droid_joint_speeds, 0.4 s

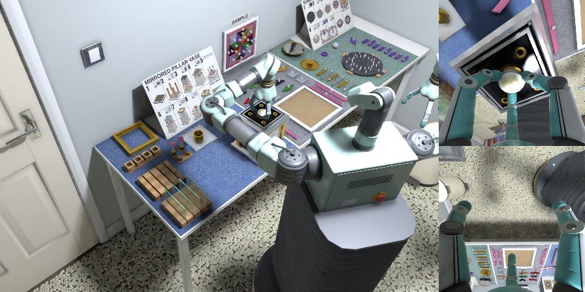R joints 120 88 -94 122 -132 144 70, 303 -452 254, 0 0 -100, 0 100 0, 142, tips 0 -82 147, 71 41 147, -71 41 147. L joints 87 34 -74 102 -138 132 -37, 494 159 192, 0 0 -100, 55 -83 0, 39, tips 0 27 146, 24 -14 146, -24 -13 146. Torso joints 314. Base. Camera -705 610 1329, 67 -15 -73, -21 -98 1

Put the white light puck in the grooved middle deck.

[0.00, 0.00, 0.00, 0.00, 0.00, 0.00, 0.00, 0.00, 0.000, 0.000, 0.000, 0.000, 0.000, 0.000, 0.000, 0.000, 0.000, -0.01, 0.01, 0.00, 0.01, 0.00, 0.00, 0.00, 0.69, 0.000, 0.047, 0.014, 0.055, -0.031, 0.023, -0.056, -0.031, 0.023, 0.000, 0.000, 0.000, 0.000]
